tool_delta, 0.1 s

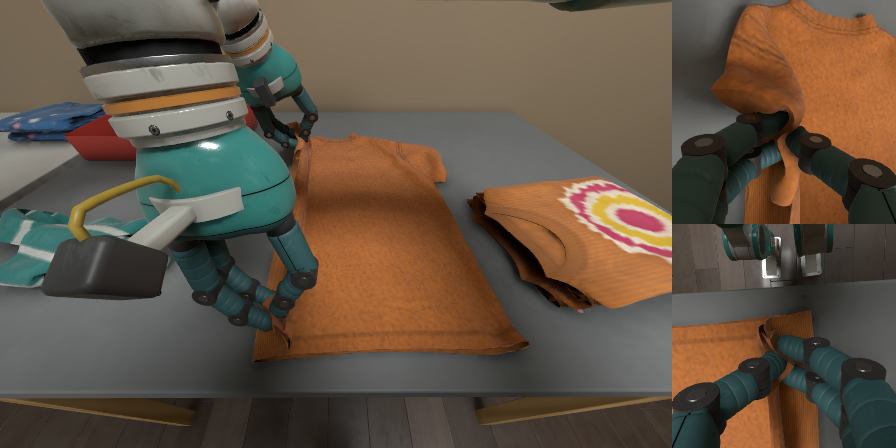R -58 192 91, 11 98 -19, -99 12 0, 0, tips 0 -6 145, 12 3 147, -12 5 147. L -69 174 398, 22 89 41, 97 -25 2, 0, tips 0 8 146, 12 -5 148, -12 -6 147. Base. Head 0 45. Camera 1046, 0 71 71, 100 0 0

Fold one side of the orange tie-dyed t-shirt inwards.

R498494506499500500500t500531479i500474485m500475485 L496507509501501500500t500482491i500516493m500512494 B500500500
